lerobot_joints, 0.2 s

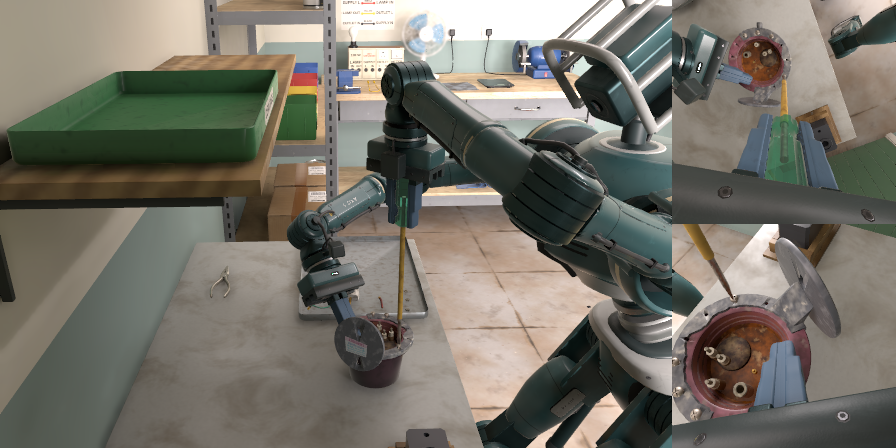R joints 81 15 -91 61 -50 74 -92, 495 38 100, -37 62 -69, 81 58 10, 0. L joints 119 25 -88 91 -62 103 -61, 419 76 335, -1 -1 -100, -77 64 0, 23. Torso joints 350. Base. Camera 568 956 703, -4 -92 -39, -100 5 -1
{"right_j1.pos": 81.5, "right_j2.pos": 15.2, "right_j3.pos": -90.6, "right_j4.pos": 60.9, "right_j5.pos": -49.6, "right_j6.pos": 74.4, "right_j7.pos": -91.7, "right_grip.pos": 0, "left_j1.pos": 118.8, "left_j2.pos": 25.4, "left_j3.pos": -87.9, "left_j4.pos": 91.0, "left_j5.pos": -62.5, "left_j6.pos": 102.8, "left_j7.pos": -60.5, "left_grip.pos": 21, "t1.pos": 350.1, "forward.pos": 0.0, "left.pos": 0.0, "turn_left.pos": 0.0}

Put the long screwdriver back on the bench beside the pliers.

{"right_j1.pos": 82.5, "right_j2.pos": 15.9, "right_j3.pos": -90.5, "right_j4.pos": 61.7, "right_j5.pos": -49.6, "right_j6.pos": 75.1, "right_j7.pos": -90.7, "right_grip.pos": 0, "left_j1.pos": 119.9, "left_j2.pos": 24.9, "left_j3.pos": -87.9, "left_j4.pos": 89.9, "left_j5.pos": -61.6, "left_j6.pos": 103.6, "left_j7.pos": -61.0, "left_grip.pos": 0, "t1.pos": 350.5, "forward.pos": 0.0, "left.pos": 0.1, "turn_left.pos": 0.0}
